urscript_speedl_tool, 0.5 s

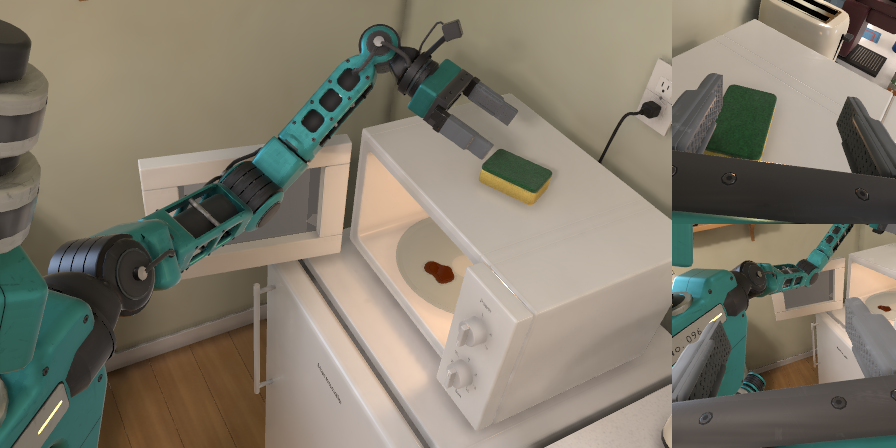R -33 485 186, -18 7 98, 98 -5 18, 94. L 274 565 869, 82 32 -47, -50 2 -86, 94. Camera 1794, 5 66 75, 100 -7 0

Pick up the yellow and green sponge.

speedl(in_tool([0.000, 0.000, 0.000, 0.00, 0.00, 0.00]), a=5) # right
rq_move(0) # right
speedl(in_tool([-0.059, -0.071, 0.014, 0.15, -0.20, -0.12]), a=5) # left
rq_move(0) # left
